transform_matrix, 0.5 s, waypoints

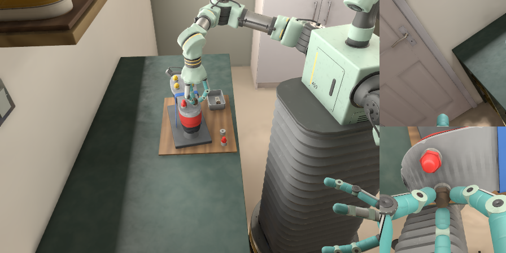R 506 -185 224, 0 1 -100, -73 -68 0, 20, tips 0 -18 146, 16 9 146, -16 9 147. L 359 478 370, 89 -45 -7, -45 -89 -2, 142, tips 0 82 147, 71 -41 147, -71 -41 147. Base. Camera 679 778 927, -11 -75 -65, -98 20 -6
right matrix: 0.681 -0.732 -0.002 0.506 -0.732 -0.681 0.006 -0.185 -0.006 -0.003 -1.000 0.224; gripper: 0.020; thumb: 0.000 -0.018 0.146; index: 0.016 0.009 0.146; middle: -0.016 0.009 0.147
left matrix: 0.055 -0.454 0.889 0.359 -0.046 -0.891 -0.452 0.478 0.997 -0.016 -0.070 0.370; gripper: 0.142; thumb: 0.000 0.082 0.147; index: 0.071 -0.041 0.147; middle: -0.071 -0.041 0.147
base: 0.000 0.000 0.000

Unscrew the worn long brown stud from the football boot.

right matrix: -0.463 -0.887 0.002 0.505 -0.887 0.463 0.002 -0.184 -0.003 -0.001 -1.000 0.224; thumb: 0.000 -0.017 0.146; index: 0.016 0.010 0.146
